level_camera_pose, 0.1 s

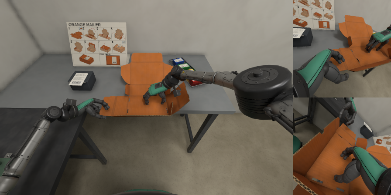R 45 548 469, 0 100 2, -100 0 4, 66, tips 16 5 124, 24 87 124, 6 84 124, -10 41 64, -21 39 58. L -210 522 383, 70 71 1, 0 1 -100, 42, tips 15 -18 124, 24 -75 125, 6 -75 125, -10 -40 66, -22 -39 60. Base. Head 2 46. Camera 1415, 0 73 68, 100 0 0
R511637367500600502400500504066t500500500i500500500m500500500r500500500l500500500 L448631346570571501500501400042t500500500i500500500m500500500r500500500l500500500 B500500500 E500500

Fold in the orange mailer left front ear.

R512642367501600502400501504064t499504500i499500501m500503501r500500499 L449631334570571500499500400042m500499500r499500500
